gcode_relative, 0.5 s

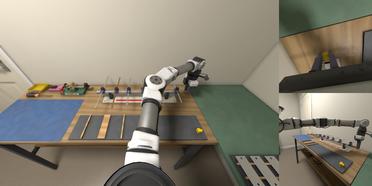R 818 -347 874, 0 -1 -100, -100 0 0, 21. Base. Head 0 42. Camera 254 0 1367, 74 0 -67, 0 -100 0

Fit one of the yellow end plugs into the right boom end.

G91 G1 X0.0 Y14.9 Z-0.6 A0.0 B0.0 C0.0 S11.8
